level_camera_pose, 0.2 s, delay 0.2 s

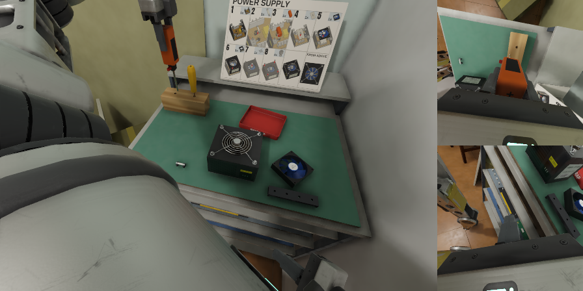R 142 478 53, -43 63 65, 45 -47 76, 0. L -163 222 599, 1 100 -1, 32 1 95, 42. Base. Head 44 51. Camera 507, 0 78 63, 100 0 0
R535619263457563565545453576000 L459556400501600499532501595042 B500500500 E500500

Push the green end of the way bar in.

L453560407500600500525500597032
